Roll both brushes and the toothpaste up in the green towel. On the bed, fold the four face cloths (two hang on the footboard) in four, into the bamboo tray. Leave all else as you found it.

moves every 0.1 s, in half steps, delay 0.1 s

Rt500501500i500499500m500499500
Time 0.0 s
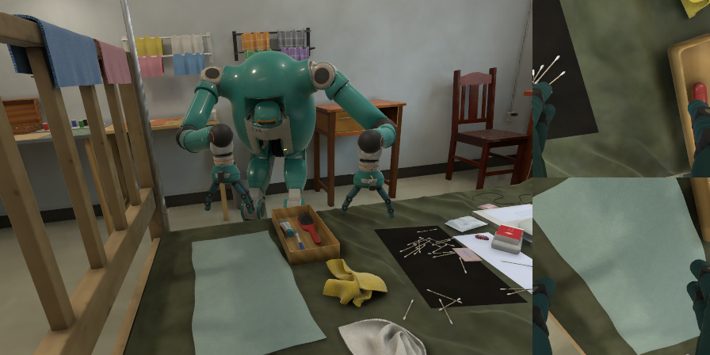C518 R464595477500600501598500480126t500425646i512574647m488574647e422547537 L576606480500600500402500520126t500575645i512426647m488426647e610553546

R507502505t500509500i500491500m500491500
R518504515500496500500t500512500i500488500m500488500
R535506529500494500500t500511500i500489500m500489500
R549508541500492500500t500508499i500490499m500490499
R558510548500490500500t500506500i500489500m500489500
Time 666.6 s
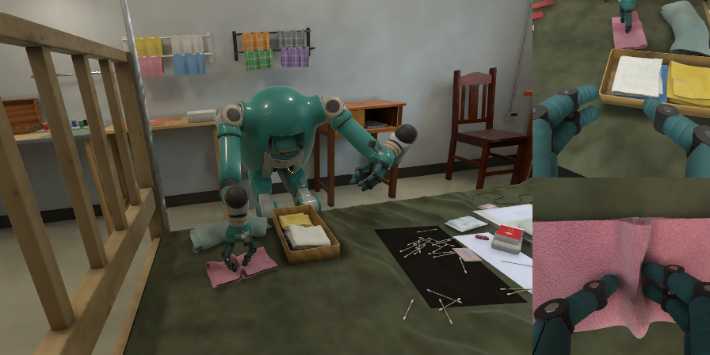C518 R471639465498600499410497456022t500489645i512528647m488529647e456602535 L573587497426561472471508595042t500530646i512471647m488471647e620592576

hold
Ri500494499
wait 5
Rt500504500i500493499m500492499
hold
Rt500505500m500495499
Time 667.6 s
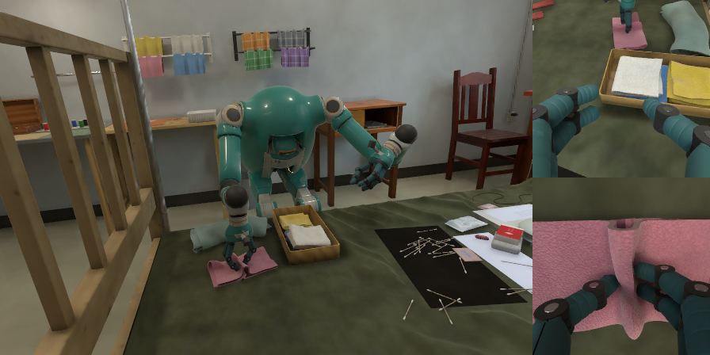C518 R471639465497600499410497456013t500490646i512519647m488521648e456602535 L573587497426561472471508595042t500530646i512471647m488471647e620592576

Rt500503500i500493500m500497499
Rt500501499i500493499
Ri500495499
Rt500506498i500494498m500493498
Rt500511496i500491496m500490497
Rt500514495i500489496m500487496
Rm500489496
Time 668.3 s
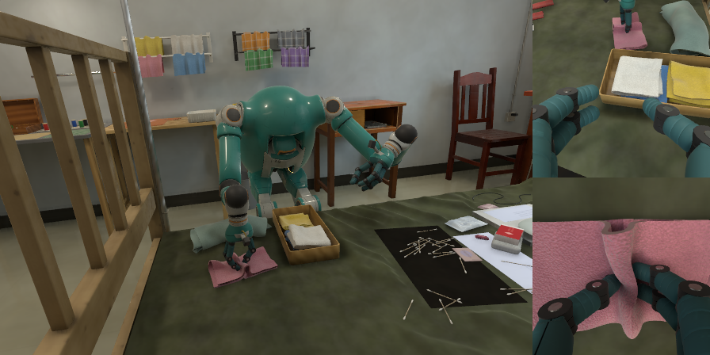C518 R471639465498600499410497456008t500492645i512516648m488519647e456602535 L573587497426561472471508595042t500530646i512471647m488471647e620592576

Rt500510495i500490496
Rt500510495
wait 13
R502498500
R500490500
R500480500
R500468498498500498500e484490490
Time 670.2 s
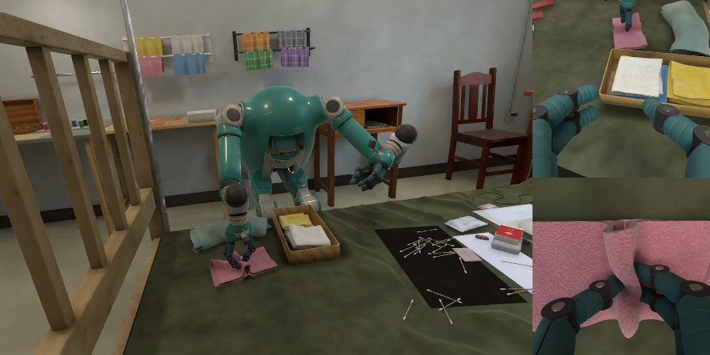C518 R471638465498600499410498456004t500495645i512516647m488517646e457602535 L573587497426561472471508595042t500530646i512471647m488471647e620592576

R499462496e440478478
R498466498500500500500e428472474
R498470500e444472478
R500472500e457472480
R498478500e470480486
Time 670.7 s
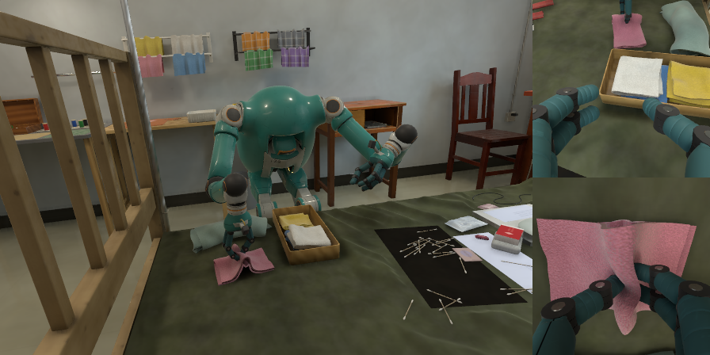C518 R471629465498600499410498456004t500495645i512516647m488517646e445597530 L573587497426561472471508595042t500530646i512471647m488471647e620592576

R498486500e485488492
hold
hold
hold
hold
R502488500498496498500e489492496
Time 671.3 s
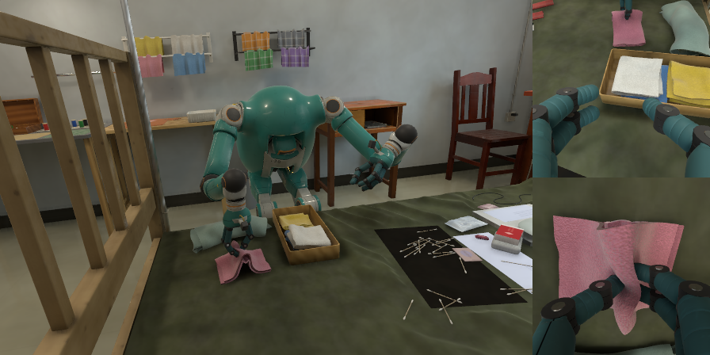C518 R471627465498600499410498456004t500495645i512516647m488517646e441594528 L573587497426561472471508595042t500530646i512471647m488471647e620591576

R504472501496492499500e478484491
R508456503494490499500e470476486
R513444504492486497500e465472485
R515442508491484495500e468472487
R518446510491482495500e472474490
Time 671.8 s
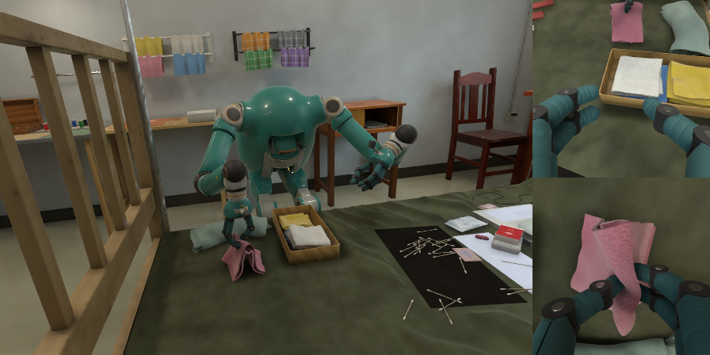C518 R473616465500600493415497448004t500495645i512515647m488516646e433588525 L573587497426561472471508595042t500530646i512471647m488471647e620592576

R520454511491482495500e476476491
R522460513491482495500e476474491
R526466514494478499500e480470487
R530470514498472500500e487466482
R537474517498470502500e495466479
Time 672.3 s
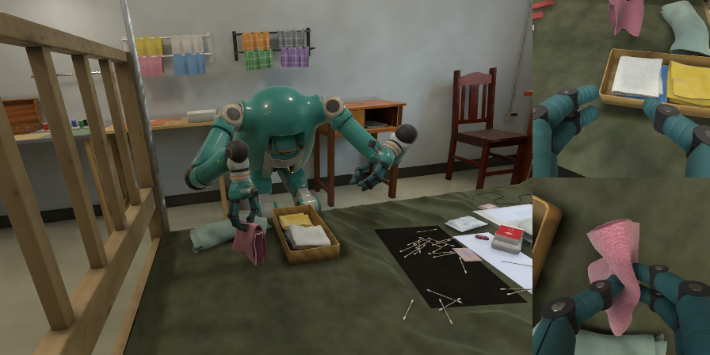C518 R479605469505599487426494433003t500495645i512515647m488516646e428580521 L573587497426561472471508595042t500530646i512471647m488471647e620591576

R542474522498468502500e497466478
R544476526498468502500e499462478
R546478526500468502500e501456478
R548482527500468502500e502454475
R548486527498470502500e505456477
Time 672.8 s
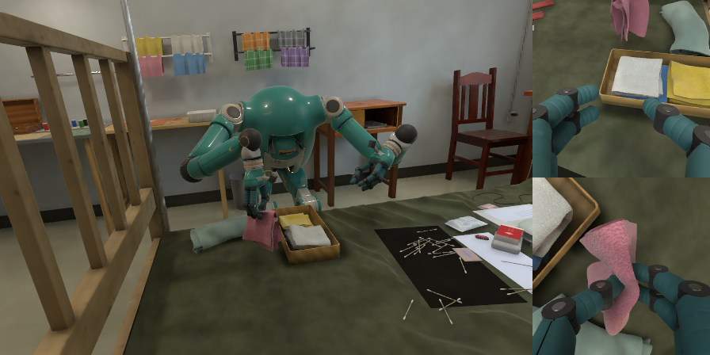C518 R490599475506599487447492416003t500495644i512514646m488516646e427572516 L573587497426561472471508595042t500530646i512471647m488471647e620591576

R547490530498470502500e511462480
R545492530500470502500e515468482
R543496530501472504500e519472481
R543496530501474504500e523472480
R545496532501474504500e528472482
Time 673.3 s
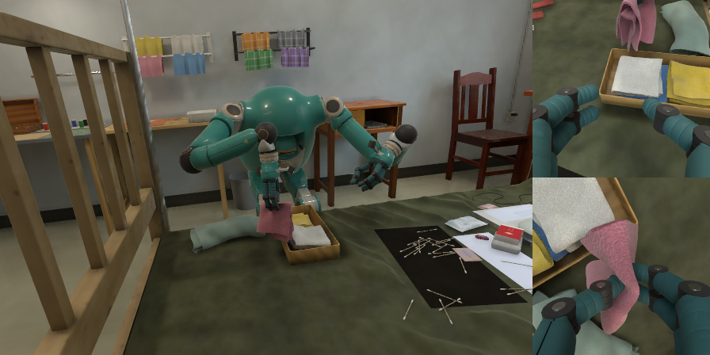C518 R503597484506599488475490404002t500495644i512514646m488515646e432560510 L573587497426561472471508595042t500530646i512471647m488471647e620592576

R543498534501474506500e532472483
R543498534501476506500e532472483
R544498536503474504500e534476485
R544498538503474504500e538482486
R544498538501476504500e541482488
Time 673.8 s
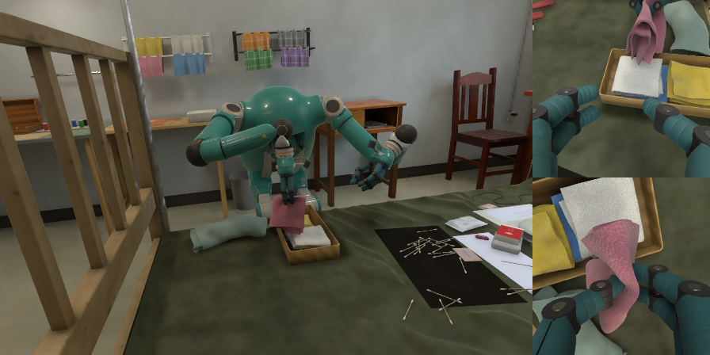C518 R515596493504599491499491400002t500495644i512514646m488515646e441554505 L573587497426561472471508595042t500530646i512471647m488471647e620591576

R541498534501476504500e539478488
R535498531501480504500e537484491
R526500525501486504500e529494494
R516500516500490502500
R509500507500494500500
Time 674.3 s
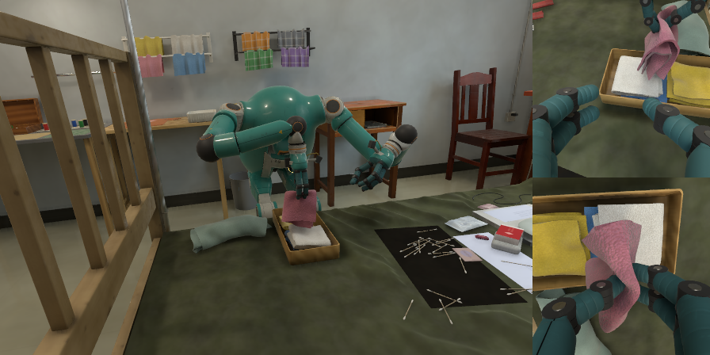C518 R524596501501600491517491402002t500496644i512514646m488515646e450551503 L573587497426561472471508595042t500530646i512471647m488471647e620592576

hold
R500500500
hold
hold
hold
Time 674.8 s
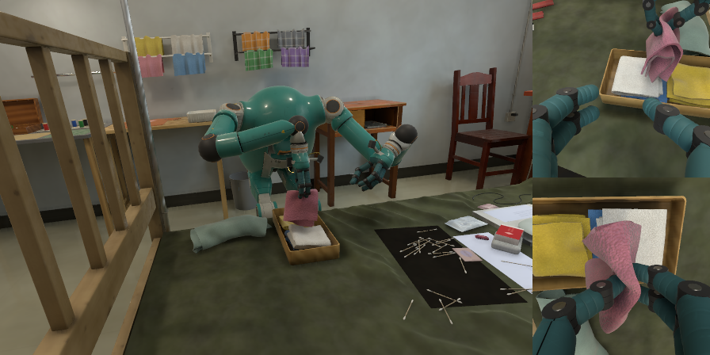C518 R524596502502600491518491402002t500496644i512514646m488515646e450551503 L573587497426561472471508595042t500530646i512471647m488471647e620592576

hold
hold
hold
hold
hold
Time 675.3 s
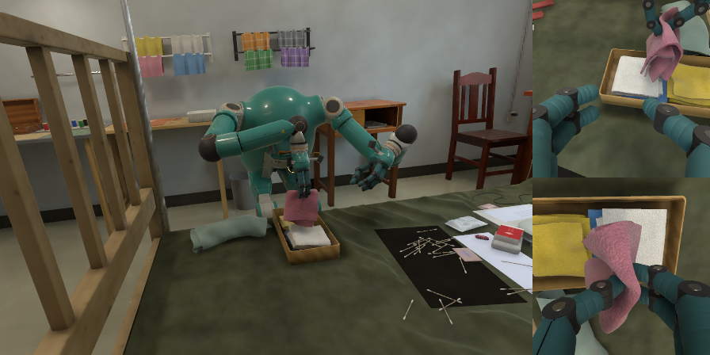C518 R524596502502600491518491402002t500496644i512514646m488515646e450551503 L573587497426561472471508595042t500530646i512471647m488471647e620592576

hold
hold
hold
hold
hold
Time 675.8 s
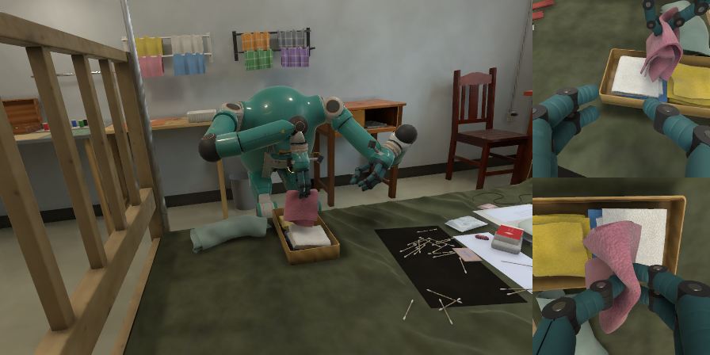C518 R524596502502600491518491402002t500496644i512514646m488515646e450551503 L573587497426561472471508595042t500530646i512471647m488471647e620592576

R499500508
R497502519498500500500
R496504529e496492499
R495508535498500500500e492480497
R493510537496500499500e494488499
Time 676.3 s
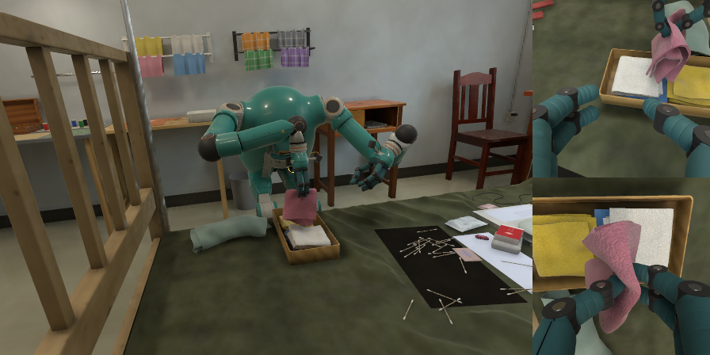C518 R524597506502600490518490402002t500496644i512514646m488515646e450550503 L573587497426561472471508595042t500530646i512471647m488471647e620592576

R493512537496500499500
R493516535496500499500
R495518533496500499500
R495522533494500499500
R494526531494498499500
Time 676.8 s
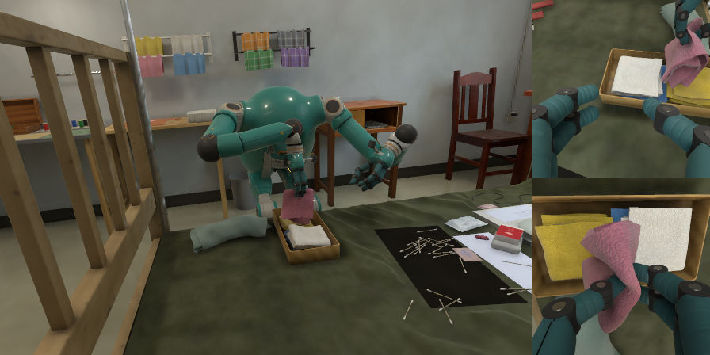C518 R522602517503599485518484403002t500496644i512514646m488515646e449552504 L573587497426561472471508595042t500530646i512471647m488471647e620592576

R496528531494498499500
R496528529494500499500
R494528529494500499500
R494528529494500499500
R494530529494500499500
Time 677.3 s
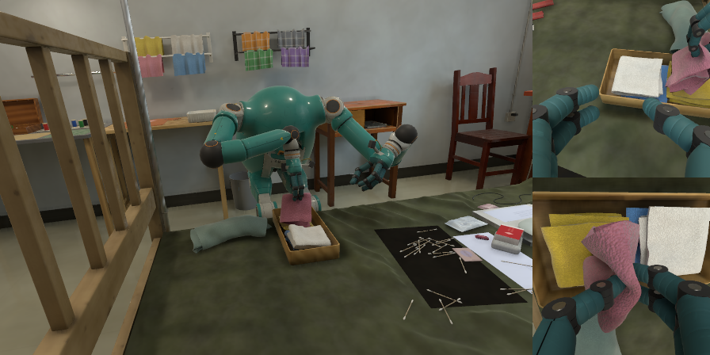C518 R520608524504598479518479404002t500496644i512514646m488515646e450557505 L573587497426561472471508595042t500530646i512471647m488471647e620592576

R496530529494500499500
R496528529
R494528527498500500500e511518506
R494530527e509518507
R496530527
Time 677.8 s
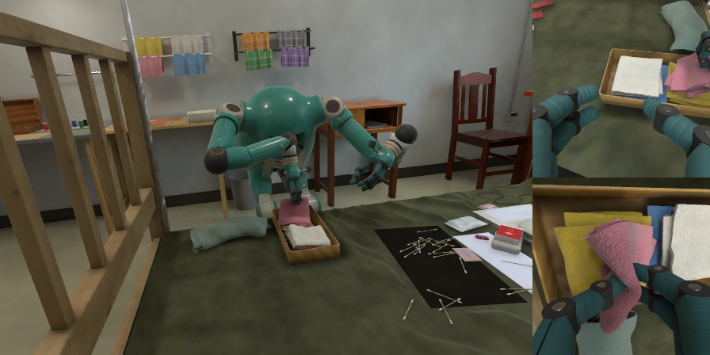C518 R519617532504597475518475405001t500496644i512514646m488515646e453564507 L573587497426561472471508595042t500530646i512471647m488471647e620592576

R496530525502500500500
R495530523504500501500
R497530521508500501500
R499526518508500501500
R498520512508500501500
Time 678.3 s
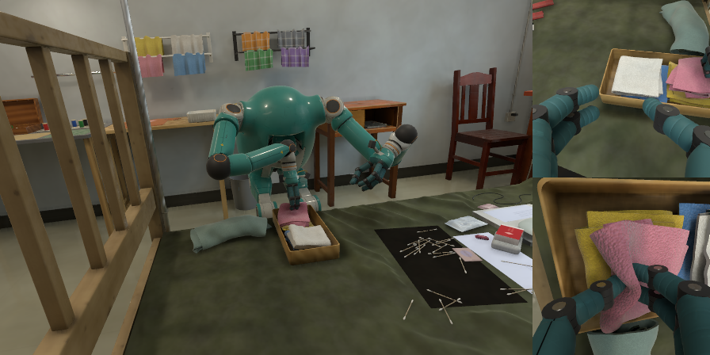C518 R518625538504598480518480404002t500496644i512514646m488515646e453570509 L573587497426561472471508595042t500530646i512471647m488471647e620592576

R497514508506500501500
hold
R500502502
hold
hold
R499492496
